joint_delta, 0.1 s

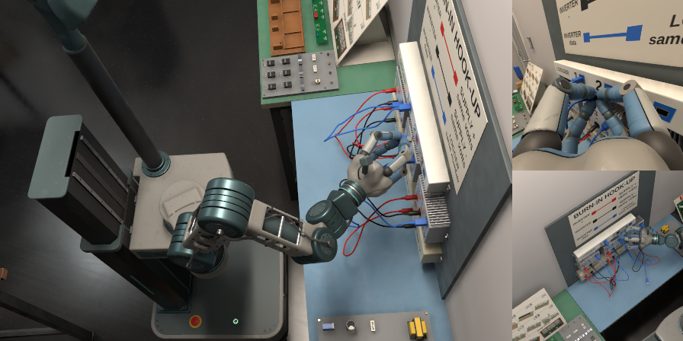R joints 64 -54 21 121 -68 -24 90, 621 55 318, 68 73 -2, 50 -48 -72, 9, tips 0 -18 153, 11 0 151, 0 10 151, -16 0 153. Torso joints 527. Base. Camera 469 -579 1377, -15 48 -87, 99 3 -16

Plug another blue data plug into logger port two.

R500500500500500500500491t500522487i472500477m500473478r534500474
